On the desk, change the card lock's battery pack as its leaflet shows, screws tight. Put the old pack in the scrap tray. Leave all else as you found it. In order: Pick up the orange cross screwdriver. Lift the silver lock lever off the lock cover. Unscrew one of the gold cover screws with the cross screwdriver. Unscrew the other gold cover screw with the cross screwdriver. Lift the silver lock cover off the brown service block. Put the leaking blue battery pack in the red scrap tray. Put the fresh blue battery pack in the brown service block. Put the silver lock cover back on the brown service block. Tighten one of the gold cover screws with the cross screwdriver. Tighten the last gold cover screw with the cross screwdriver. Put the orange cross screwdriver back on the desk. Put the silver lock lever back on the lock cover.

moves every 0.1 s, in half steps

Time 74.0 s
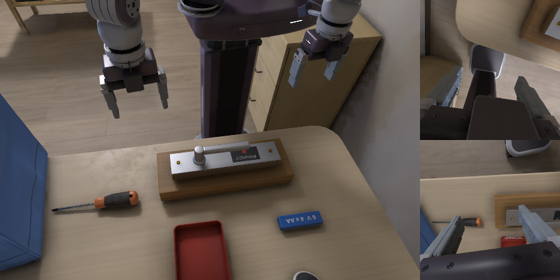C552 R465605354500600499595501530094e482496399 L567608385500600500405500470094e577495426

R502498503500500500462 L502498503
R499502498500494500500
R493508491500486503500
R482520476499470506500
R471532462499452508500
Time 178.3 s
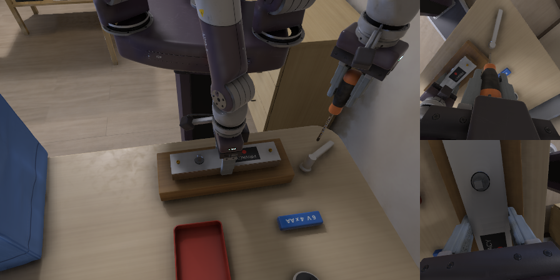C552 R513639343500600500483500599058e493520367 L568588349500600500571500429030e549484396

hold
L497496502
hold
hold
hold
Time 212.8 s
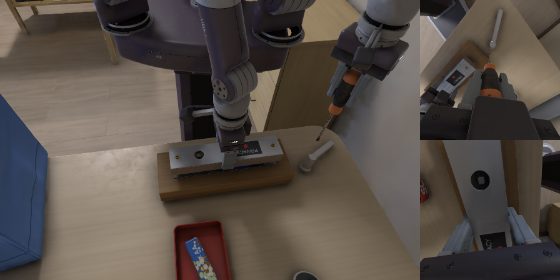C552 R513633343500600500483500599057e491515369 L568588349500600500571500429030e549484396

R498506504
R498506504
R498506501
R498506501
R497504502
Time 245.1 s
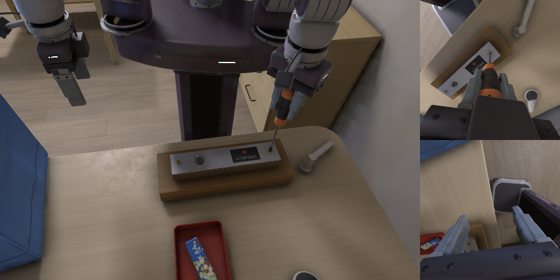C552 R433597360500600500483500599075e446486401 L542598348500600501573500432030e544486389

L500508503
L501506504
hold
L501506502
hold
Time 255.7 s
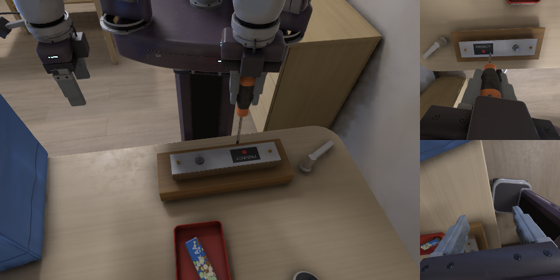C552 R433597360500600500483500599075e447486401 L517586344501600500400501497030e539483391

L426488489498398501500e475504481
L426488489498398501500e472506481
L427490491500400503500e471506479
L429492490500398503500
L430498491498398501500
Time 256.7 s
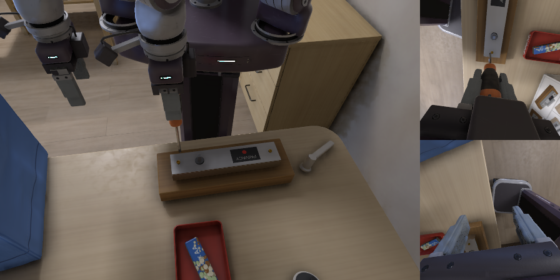C552 R433597360500600500483500599075e446486401 L485591341501600501512500401030e521489380

L494516502498484501500
L501508502
hold
hold
hold
hold
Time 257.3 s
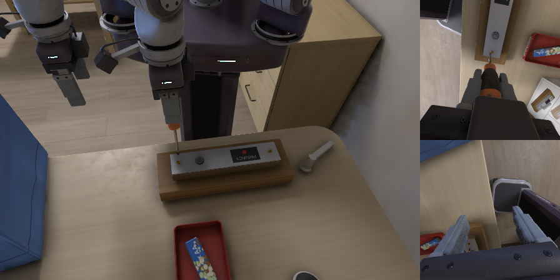C552 R433597360500600500483500599075e446486401 L484593341501600500516500401030e519490379

Re504510512 L502504499e504512502
L502510496
L502512493
L501510494
L500514497
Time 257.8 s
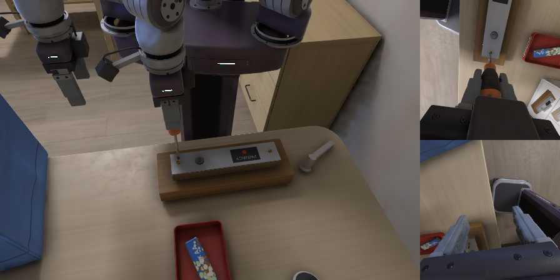C552 R433597360500600500483500599075e447487402 L484596339501600500516500401030e519493377

L502512499
L502510503
L504508505
hold
hold
hold
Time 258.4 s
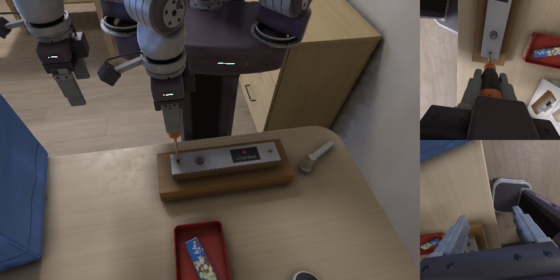C552 R433597360500600500483500599075e447487402 L484598339500600499516499401030e518494377

L502504503502550499500
L501504502502600499500
L501504502502618499500
L504504502503620500500
L504504502501620502500
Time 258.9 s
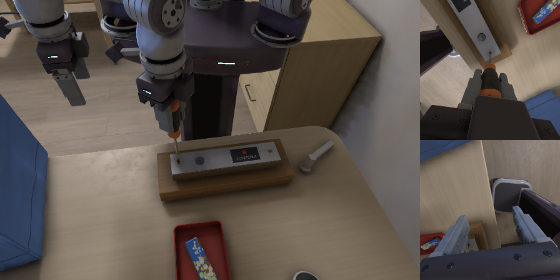C552 R433597360500600500483500599075e447487402 L484598339500600500440500420030e518494377

L501504502500622500500
L501504502502622499500
L501504502502620499500
L501504502500620500500
L501504502500622500500
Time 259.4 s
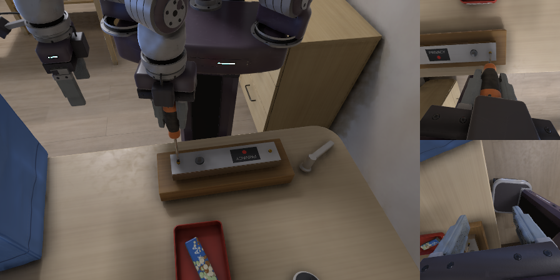C552 R433597360500600500483500599075e447487402 L484598339500600499402500518030e518494377

L501504502500622500500
L501504502500620500500
L501504502500620500500
L501504502502620499500
L501504502502622499500
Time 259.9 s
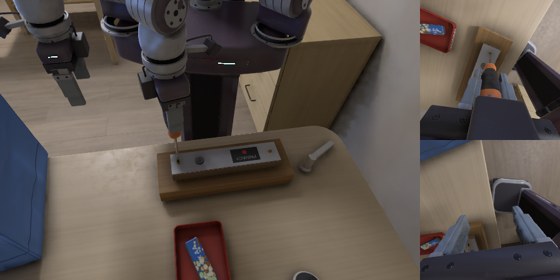C552 R433597360500600500483500599075e447487402 L484598339500600500473500596030e518494377

L501504502501622502500
L501504502501620502500
L501504502500620500500
L501504502500622500500
L501504502500622500500
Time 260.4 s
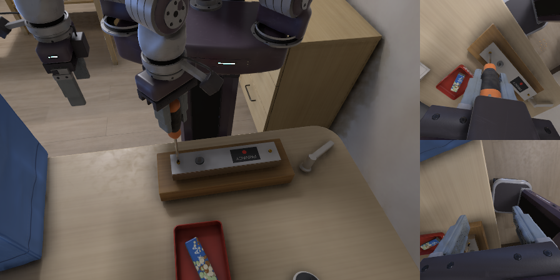C552 R433597360500600500483500599075e447487402 L484598339500600500575500566030e518494376

L501504502500620500500
L501504502501612502500
L501498502501566502500
L498492501500508500500
L498490501500448500500
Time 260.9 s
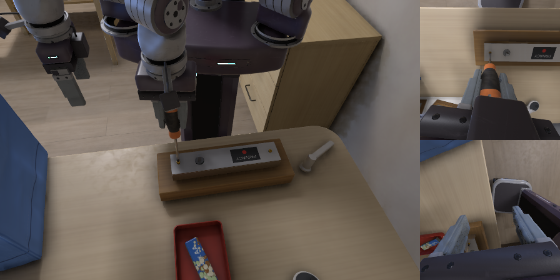C552 R433597360500600500483500599075e447487402 L484598339500600500600500502030e518494377

L501492502500406500500
L501496502500386500500
L501498502500384500500
L501498502500382500500
L501498502500382500500
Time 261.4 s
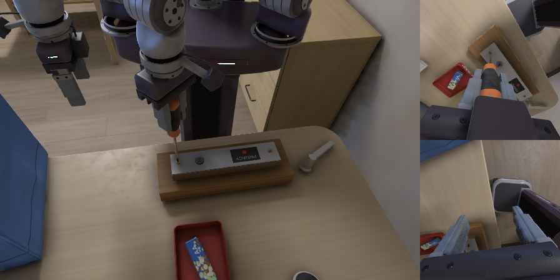C552 R433597360500600500483500599075e447487402 L484597339500600500552500585030e519494377

L501498502500382500500
L501498502500382500500
L501498502500382500500
L501498502500382500500
L501500502499382498500
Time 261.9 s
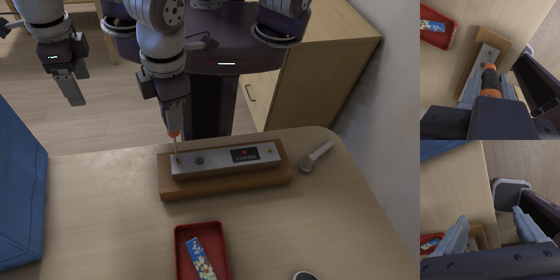C552 R433597360500600500483500599075e447487402 L484597339500600500448500585030e519494377

L504500502499382498500
L504498502498382501500
L501498502498382501500
L501498502500382500500
L501498502500382500500
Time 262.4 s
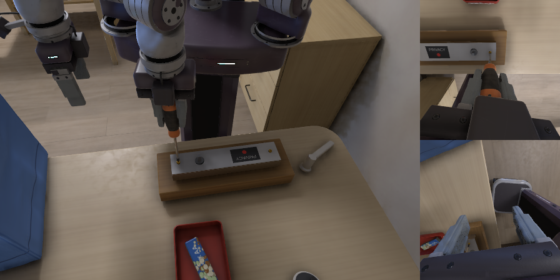C552 R433597360500600500483500599075e447487402 L484597339500600500400500492030e519494377

L501498502498382501500
L501500502498382501500
L501500502498380501500
L501498502500380500500
L501498502500382500500
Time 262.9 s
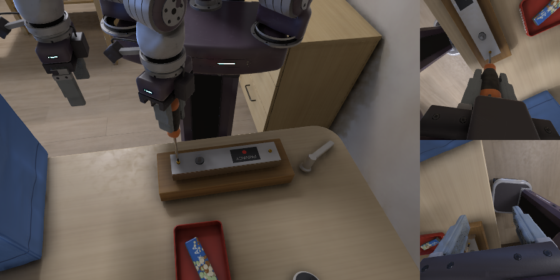C552 R433597360500600500483500599075e447487402 L484597339500600500463500407030e519494377

L503498500500390500500
L504498502497432500500
L502498503499476498500
L500498503500496500500
hold
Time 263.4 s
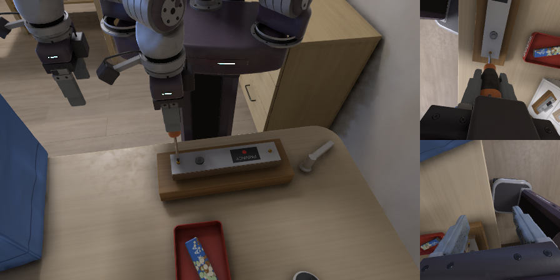C552 R433597360500600500483500599075e447487402 L484597339501600500515500401030e519494377

hold
L503502500
L503504500
L501506502
L502506503
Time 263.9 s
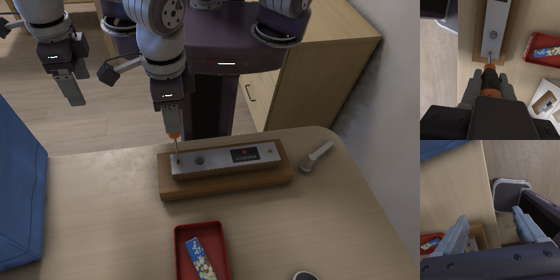C552 R433597360500600500483500599075e447487402 L484598339501600500515500401030e518494377

L502506503
hold
hold
L501504502501548502500
L501504502501598502500
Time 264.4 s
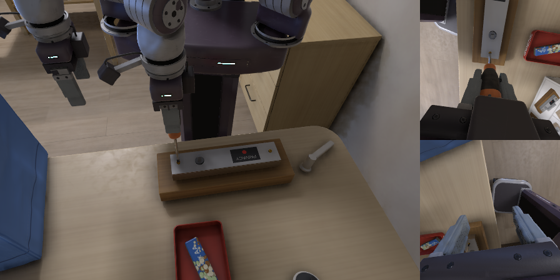C552 R433597360500600500483500599075e447487402 L484598339500600500502500400030e518494377

L501504502502618499500
L501504502502620499500
L501504502500622500500
L501504502501622502500
L503504500503622500500
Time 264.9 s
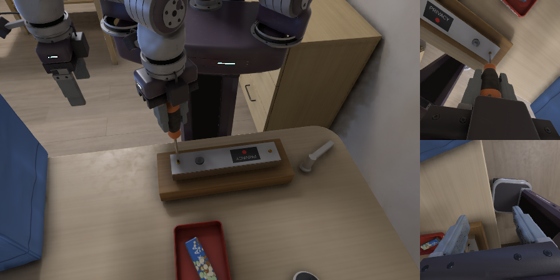C552 R433597360500600500483500599075e447487402 L484598339500600499411500454030e518494377

L501504502502620499500
L501504502500620500500
L501504502500622500500
L501504502500622500500
L501504502500622500500
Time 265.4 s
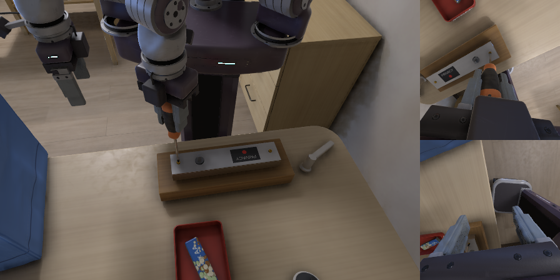C552 R433597360500600500483500599075e447487402 L484598339500600500419500559030e519494377

L500504500500622500500
L500504500500622500500
L500504500500620500500
L501504502500620500500
L501504502501620502500
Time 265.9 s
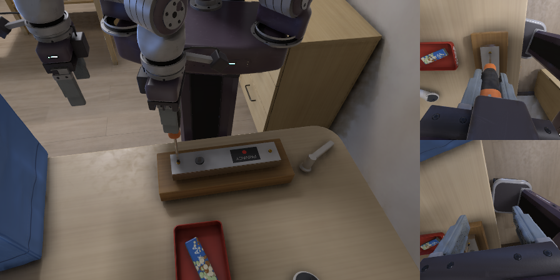C552 R433597360500600500483500599075e447487402 L484598339500600500518500598030e518494377

L501504502501622502500
L501504502501620502500
L501504502500622500500
L501504502501622502500
L501504502501612502500
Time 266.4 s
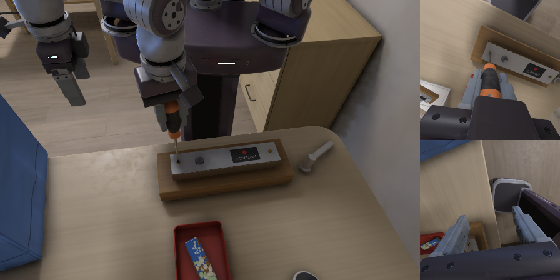C552 R433597360500600500483500599075e447487402 L484598339501600501596499526030e518495376

L501498502500566503500
L500492500498508501500
L498490501500448500500
L498492501500406500500
L501496502498386501500
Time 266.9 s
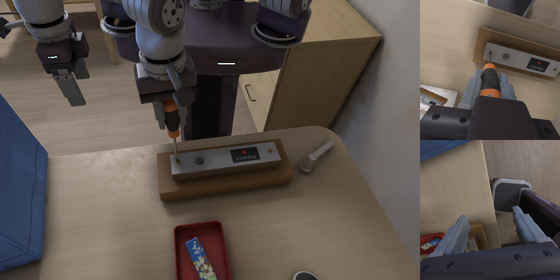C552 R433597360500600500483500599075e447487402 L484597339500600501594500535030e519494377

L503498500498382501500
L502500503500382500500
L501498502500382500500
L501498502500382500500
L501498502500384500500
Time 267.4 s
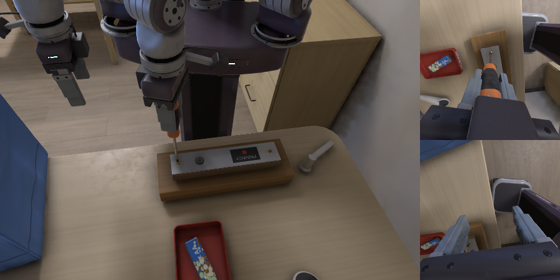C552 R433597360500600500483500599075e447487402 L484597339500600500511500599030e519494377

L501500502500382500500
L501500502500382500500
L501498502500382500500
L504498502500382500500
L504498502500382500500
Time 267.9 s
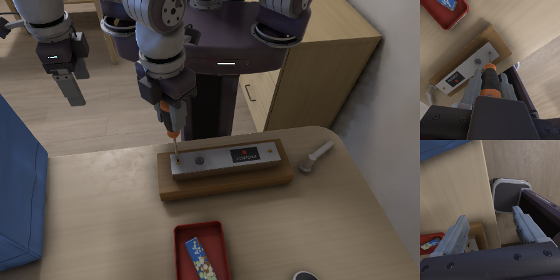C552 R433597360500600500483500599075e447487402 L484597339500600500416500555030e519494377

L501498502498382501500
L501498502498382501500
L501500502500382500500
L501500502500380500500
L501498502498380501500
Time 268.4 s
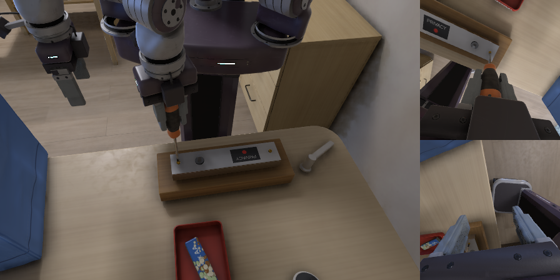C552 R433597360500600500483500599075e447487402 L484597339500600500414500449030e519494377

L501498502498382501500
L501498502500382500500
L501498502500382500500
L501498502497390500500
L501498502497432500500
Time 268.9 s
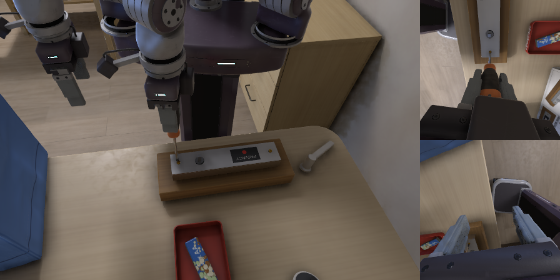C552 R433597360500600500483500599075e447487402 L484597339500600500504500400030e519494377

L501498502500474500500
hold
hold
L504502502
L504504502
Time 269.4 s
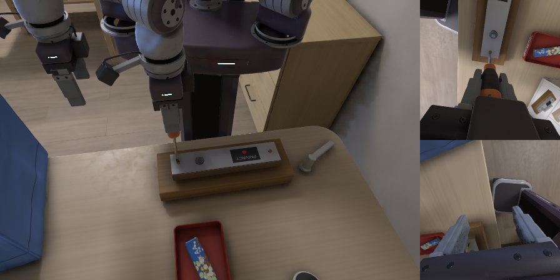C552 R433597360500600500483500599075e447487402 L484598339500600500516500401030e519494377

L504506502
L502506503
L502506503
hold
hold
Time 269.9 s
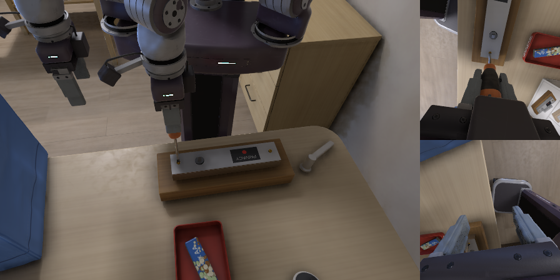C552 R433597360500600500483500599075e447487402 L484598339500600500516499401030e519495377

L502506503502550499500
L502506503502598499500
L504504502503618500500
L504504502503620500500
L502504503502620499500
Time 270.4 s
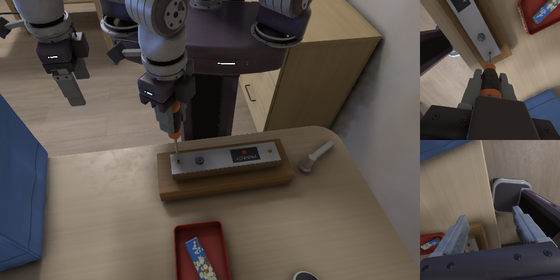C552 R433597360500600500483500599075e447487402 L484598339500600500440500420030e519495377

L502504503502622499500
L503504500502622499500
L503504500502620499500
L502504503500620500500
L502504503500620500500
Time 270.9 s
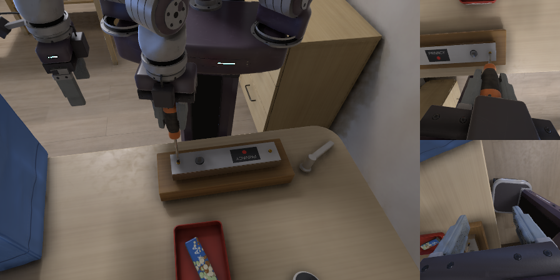C552 R433597360500600500483500599075e447487402 L484598339500600500402500519030e519494377

L503504500500620500500
L503504500502622499500
Re500502500 L501504502500620500500e492498493
L501504502499620498500
L501504502500622500500
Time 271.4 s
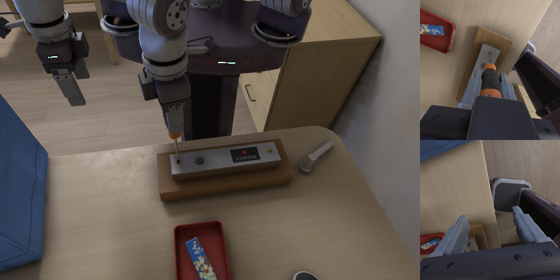C552 R433597360500600500483500599075e447487402 L484599339499600500474500597030e518494376

L503504500500620500500
L503504500500620500500
L501504502500620500500
L501504502500620500500
L501504502500622500500
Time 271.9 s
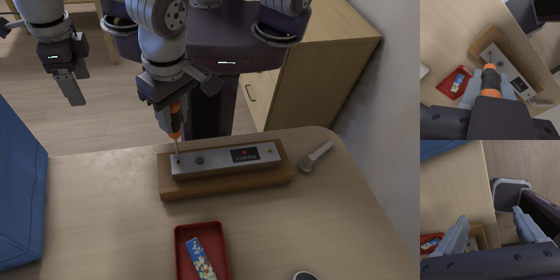C552 R433597360500600500483500599075e447487402 L484599339500600500575500566030e518494376

L501504502500620500500
L501504502500610500500
L501498502500566500500
L500492500501510502500
L500490500501448502500
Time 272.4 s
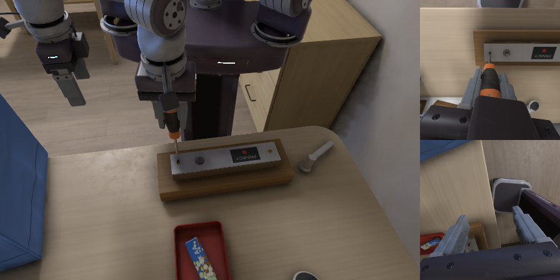C552 R433597360500600500483500599075e447487402 L484598339500600501600500501030e518494376

L500492500498404501500
L501496502499386498500
L502498503500382500500
L501498502500382500500
L503498500500382500500
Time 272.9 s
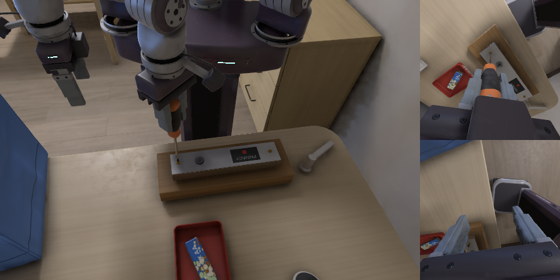C552 R433597360500600500483500599075e447487402 L484597339500600500553500585030e519494377

L501498502500382500500
L501498502500382500500
L501500502500382500500
L501500502500382500500
L501498502500382500500
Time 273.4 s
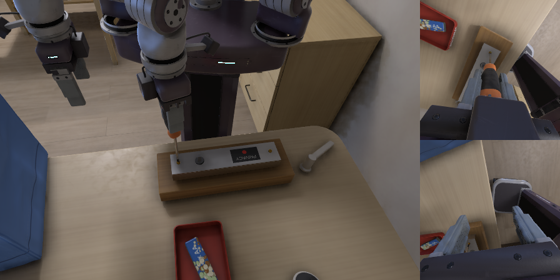C552 R433597360500600500483500599075e447487402 L484598339500600500448500585030e519494377

L501498502500382500500
L501498502500382500500
L501498502500382500500
L503498500497382500500
L504500502497382500500
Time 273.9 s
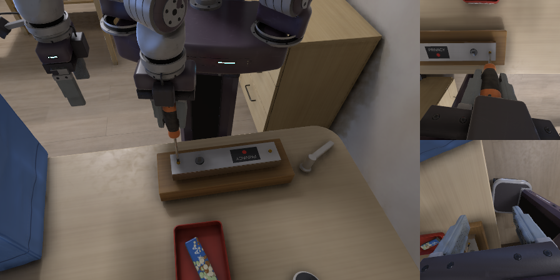C552 R433597360500600500483500599075e447487402 L484597339500600500400500491030e519494377

L502500503500382500500
L501498502500382500500
L501498502498382501500
L501498502498382501500
L501498502500382500500
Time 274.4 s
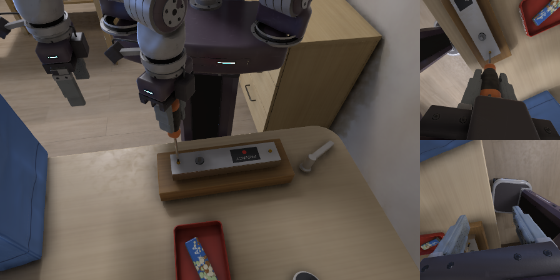C552 R433597360500600500483500599075e447487402 L484598339500600500463500407030e519494377

L501498502500390500500
L502500503500430500500
hold
L501498502499496498500
hold
